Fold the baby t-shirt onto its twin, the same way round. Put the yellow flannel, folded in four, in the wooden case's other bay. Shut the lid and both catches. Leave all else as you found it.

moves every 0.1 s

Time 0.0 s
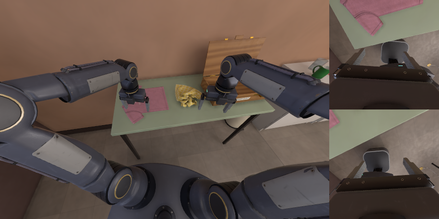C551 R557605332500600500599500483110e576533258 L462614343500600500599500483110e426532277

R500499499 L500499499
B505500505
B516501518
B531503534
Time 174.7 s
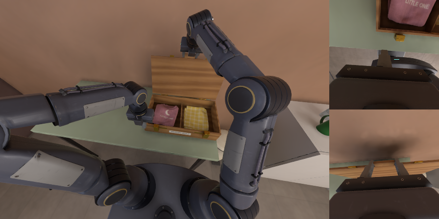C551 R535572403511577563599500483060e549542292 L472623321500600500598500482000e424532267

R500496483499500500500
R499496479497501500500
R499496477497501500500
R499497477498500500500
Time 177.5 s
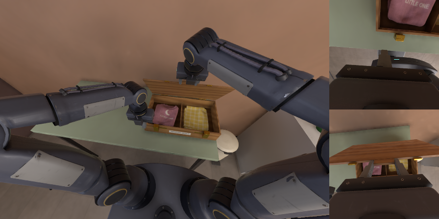C551 R526581353508587548599500483060e562529258 L472623321500600500598500482000e424532268

R497513477497500501500
R497514477496500501500
R497514478496500500500
R497515479497500500500
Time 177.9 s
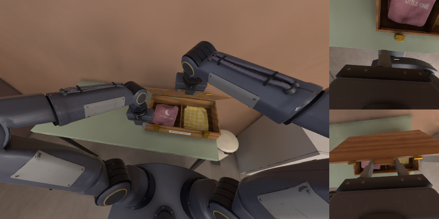C551 R525587344508590544599500483060e564529254 L472623321500600500598500482000e424532268

R497516479497500500500
R497516481497500500500
R497517482497500501500
R497518482497500500500
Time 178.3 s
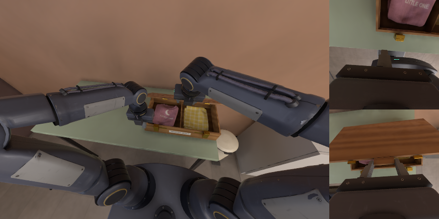C551 R523595336507591540598500483060e566529252 L472623321500600500598500482000e424532268

R497519483497500500500
R497519484497500501500
R498520485497500500500
R498521486497500500500
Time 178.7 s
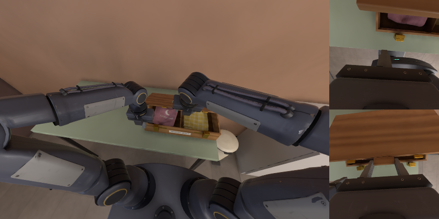C551 R522604330506593537599500483060e567529251 L472623321500600500598500482000e424532268

R498522486496500501500
R498522487
R498521489497500500500
R498521490497500500500
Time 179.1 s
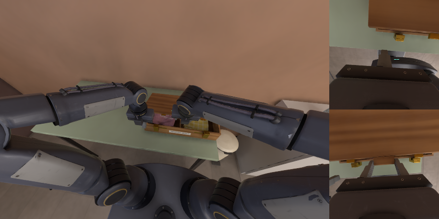C551 R521614325506594533598500483060e566529252 L472623321500600500598500482000e424532268

R498523490497500501500
R498524491497500500500
R499523492496500500500
R499522494497500501500
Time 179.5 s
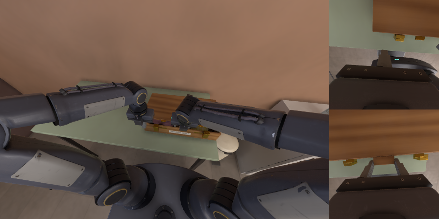C551 R521625322505596529599500483060e564529255 L472623321500600500598500482000e424532268

R499518495498500500500
R499512497498500500500
R500506498
hold
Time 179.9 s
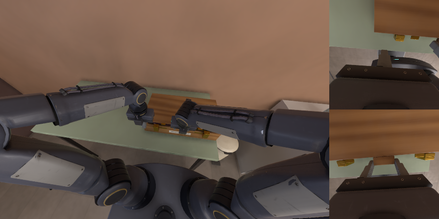C551 R521630321505596527599500483060e561529258 L472623321500600500598500482000e424532268

R500499499
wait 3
R499499499
hold
hold
R499500500
R498502499
R498504499
R497504500
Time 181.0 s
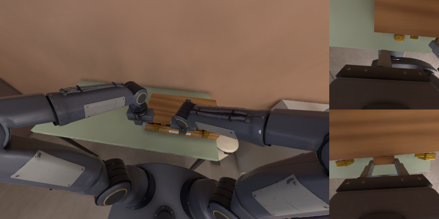C551 R520632321505596527598500483060e560529259 L472623321500600500598500482000e424532268

R497504500499500500500
R497504500
R497504500
R497504500500500500500
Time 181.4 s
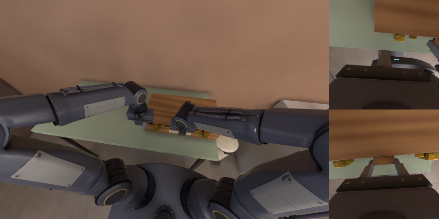C551 R520634321505597526598500483060e559529260 L472623321500600500598500482000e424532268

R497504500
R497504500499500500500
R497504500
R497504500
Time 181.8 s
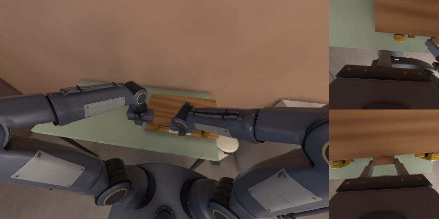C551 R520636320505597524598500482060e558529262 L472623321500600500598500482000e424532268

R497504500500500500500
R497504500
R497504500499500500500
R497504500
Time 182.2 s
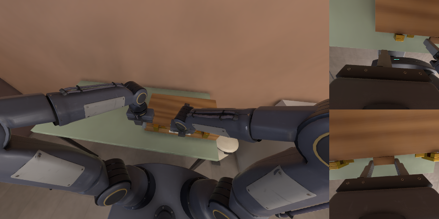C551 R520638320505597524598499482060e557530263 L472623321500600500598500482000e424532268

R499499499
R498499500
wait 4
R500499499500500500500
hold
hold
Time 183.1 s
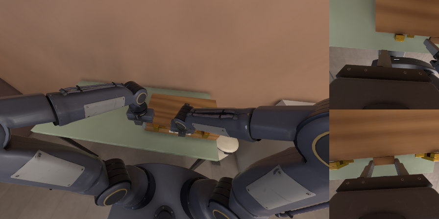C551 R521638320505597523598499482060e557530263 L472623321500600500598500482000e424532268

hold
R500499499500500500516
hold
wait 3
R500500499
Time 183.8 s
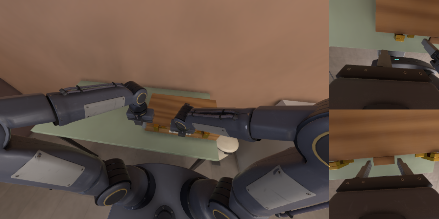C551 R521638320505597523598499482076e557530263 L472623321500600500598500482000e424532268

hold
hold
hold
R499494499
R498487498500500501500
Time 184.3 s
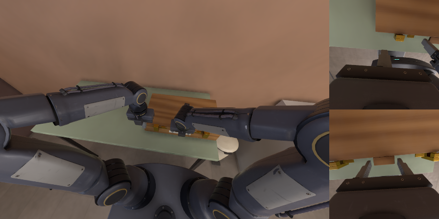C551 R520637320505597523598499482076e557529263 L472623321500600500598500482000e424532268

R498482497499500502500 L501500500
R500479497498500501496 L501501500
R501480497498500500500 L501501501
R503484497498500501500 L501501502
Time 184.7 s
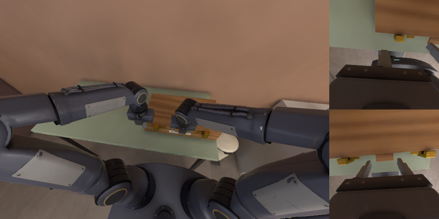C551 R520629319504598521598500482076e562529258 L472623321500600500598500482000e425531268

R514486496497500501500 L502502503
R527488494495500501496 L502503504
R538490493495500501500 L503504505
R544492492495500500496 L503505505
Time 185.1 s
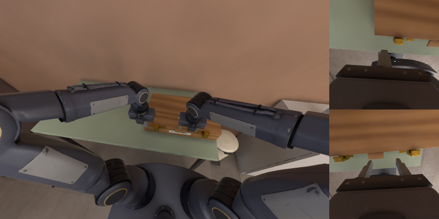C551 R531624317502599515598501483068e570530252 L473625324500600500598500482000e428531270

R544496492495500500500 L503505504
R542499492495500501496 L502505504
R542502493495500500500 L502504504
R543505494496500500496 L502504504
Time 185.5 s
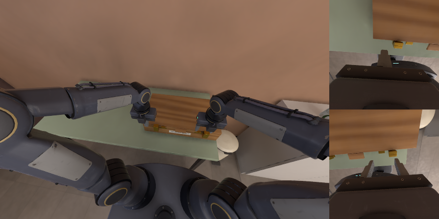C551 R550623314500600508598501483060e576531244 L474627326500600500598500482000e431530273

R539508495496500500500 L502505504
R534509495496500500496 L502506503
R522510497496500500500 L501507502
R511511499497501500496 L500508501
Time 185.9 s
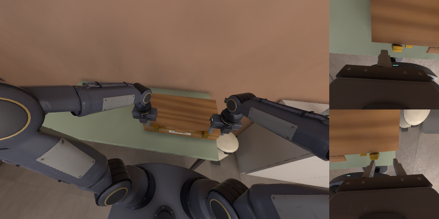C551 R564627312499600502599501483052e577532243 L475630327500600500598500482000e433530276

R505513500 L500511501
R502515500500500500496 L500513500
R501518499 L500514500
R500520500500500500496 L500515500
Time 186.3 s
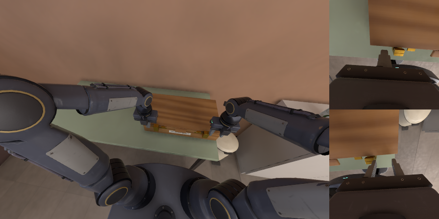C551 R565633312499600500598502482044e576531248 L476636328500600500598500482000e437530279

R501522500500500499500 L501514500
R503526499499500498496 L501511501
R503526499 L501505501
R501500502499500499503 L501497502
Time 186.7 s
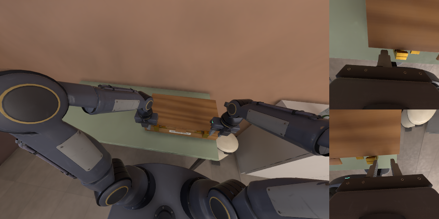C551 R565634314494600503598506483036e577531248 L476641329500600500598500482000e440530283

hold
R501502501 L501496500
hold
hold
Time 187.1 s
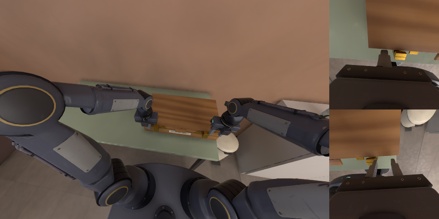C551 R565633313494600502598506482039e576531247 L476639328500600500598500482000e439530281

R500501499500500499500
R500500499
R500499499
R500498499
R501496498500500498500
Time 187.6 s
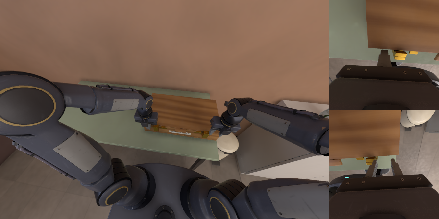C551 R565633313495600502598505482039e576531247 L476639328500600500598500482000e439530281

R502494497499500497500
R503494497498500496500
R502494497499500496500
R501496498
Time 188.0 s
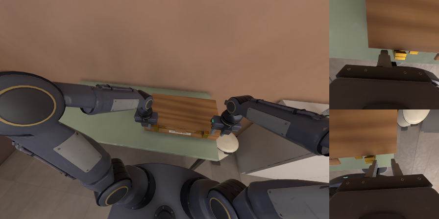C551 R566631312500600500598500483039e576531246 L476639328500600500598500482000e439530281

hold
hold
R500500499499500500461
hold
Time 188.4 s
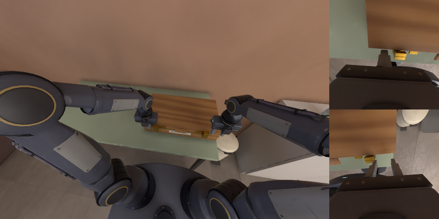C551 R566631312501600500598499483039e576531246 L476639328500600500598500482000e439530281

hold
hold
hold
hold
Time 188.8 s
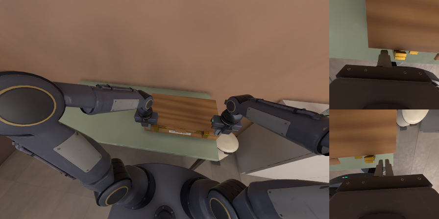C551 R566631312501600500598499483000e576531246 L476639328500600500598500482000e439530281

hold
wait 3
R499499498
hold
hold
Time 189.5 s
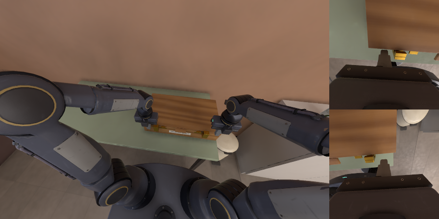C551 R566630312501600500598499483000e576531246 L476639328500600500598500482000e439530281

hold
R500501499
R500503499
R500505499
R500505499
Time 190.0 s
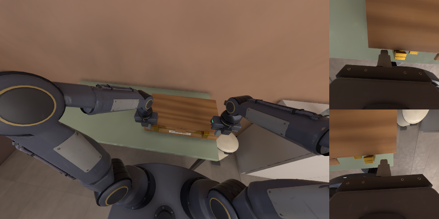C551 R566632312501600499598499483000e576531247 L476639328500600500598500482000e439530281

R499505499501500500500
R499505499
R500505499
R500505499
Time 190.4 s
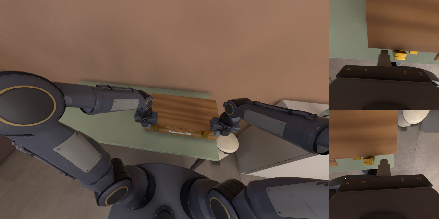C551 R566634312501600500598500482000e576531248 L476639328500600500598500482000e439530281

R499505499
R499505499
R500505499
R500505499
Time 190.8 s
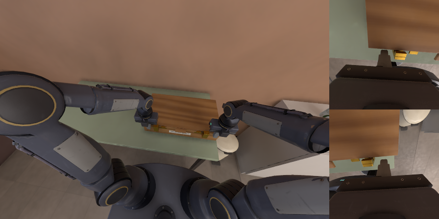C551 R566637312501600500598499483000e575531250 L476639328500600500598500482000e439530281

R500505500
R500505500
R499505499
R499504499
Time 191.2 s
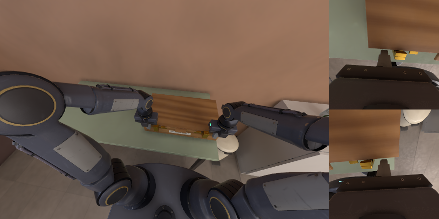C551 R566639312501600500598499483000e575531252 L476639328500600500598500482000e439530281

hold
hold
hold
R498499499 L501499499
R496499499 L504500499
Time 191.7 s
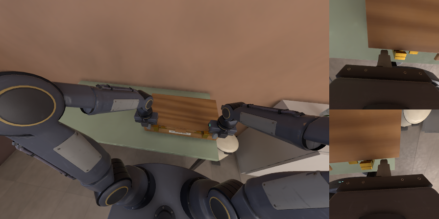C551 R565640312501600500598499482000e575531252 L476639328500600500598500482000e439530281

R494499500 L505500499
R494500500 L505500498
R494500500500500501500 L505500498
R494499500 L506500498
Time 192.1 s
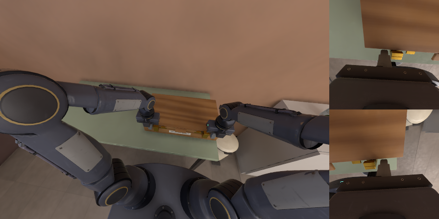C551 R563640312500600500598500483000e574531253 L478639328500600500598500482000e440530281

R494499501 L506500498
R494500500 L505499498
R494500500 L505499499
R494499500 L505500499
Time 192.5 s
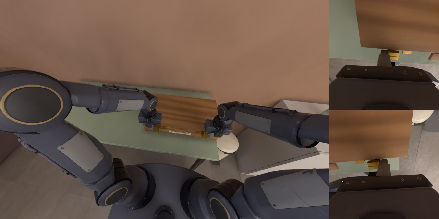C551 R561640313500600500598500483000e574531254 L481639327500600500598500482000e442530282

R494499500 L506500499
R494499500 L506500498
R494499500 L506500498
R494499500 L505500498
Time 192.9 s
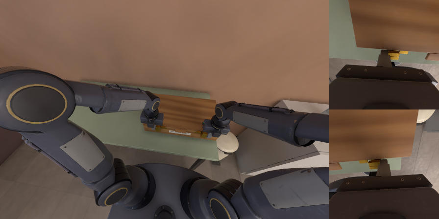C551 R558640313500600500598500483000e573531255 L483640327500600500598500482000e443530282

R494499501 L505500498
R494499501 L506500498
R494499501 L506500498
R494499500 L506501499
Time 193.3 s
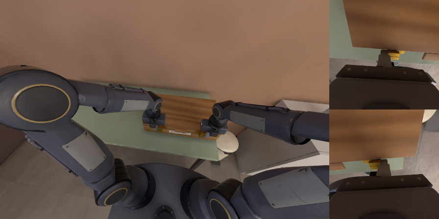C551 R556640314500600500598500483000e572531256 L486640326500600500598500483000e444530283

R494499500 L505501499
R493499500 L505500498
R493499500 L506500498
R494499500 L506500498
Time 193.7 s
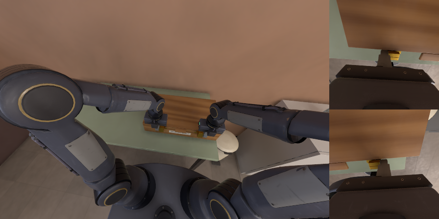C551 R553640314500600500598500482000e571531257 L488640326500600500598500482000e446530284

R495499500 L504500498
hold
hold
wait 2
R499499500 L501499499
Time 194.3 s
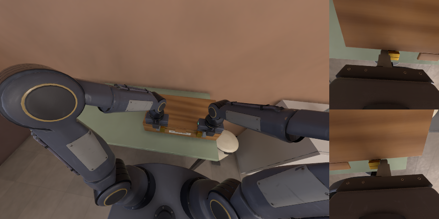C551 R552640315500600500598500483000e571531257 L489640326500600500598500482000e447530284

R498500500
L502500499
R498500499
R498500499 L502499499
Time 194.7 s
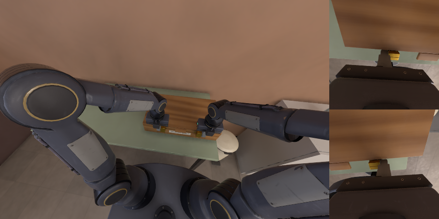C551 R551640315500600500598500482000e571531258 L490640326500600500598500482000e447530284

R497500500 L502499499500500501500
hold
R498499499 L502500498
R498499499 L503500498
R500499499 L500499499
